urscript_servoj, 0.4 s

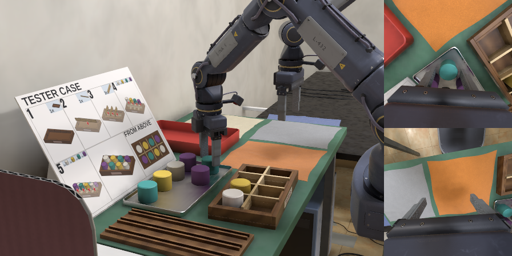R joints -10 23 1 111 -26 52 28, 412 -170 129, 0 0 -100, 0 100 0, 110. L joints -22 55 -12 80 -11 52 76, 541 75 46, -1 -1 -100, -80 60 0, 61. Torso joints 494. Base. Camera -7 1102 472, 48 -83 -28, -87 -50 -2
servoj([-0.1763, 0.4090, 0.0157, 1.9428, -0.4490, 0.9097, 0.4905]) # right
rq_move(0) # right
servoj([-0.3908, 0.9523, -0.2177, 1.4035, -0.1982, 0.8991, 1.3203]) # left
rq_move(114) # left
set_torso([0.494])
set_base([0.000, 0.000, 0.0000])

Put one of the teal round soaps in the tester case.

servoj([-0.3891, 0.9538, -0.2182, 1.4056, -0.1983, 0.8944, 1.3193]) # left
rq_move(165) # left
